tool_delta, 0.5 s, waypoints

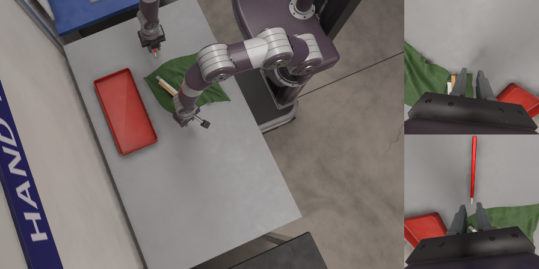R -213 1389 676, -4 100 -1, 94 5 34, 24. L -72 1399 373, 1 100 0, -73 1 -69, 24. Base. Camera 1462, -1 98 22, 100 1 0

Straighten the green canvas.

R422459513496498485500 L466499511500500486500 B500500500
